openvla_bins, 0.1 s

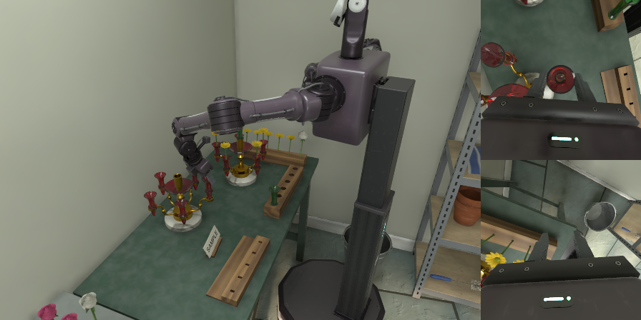R 369 -204 1889, 3 86 51, 100 -7 6, 44. L -131 75 1389, 32 63 71, 71 33 -62, 49. Base. Camera 984, -3 -86 -51

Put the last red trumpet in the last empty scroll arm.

128 128 128 128 128 128 102 128 135 132 128 128 128 99 128 128 128
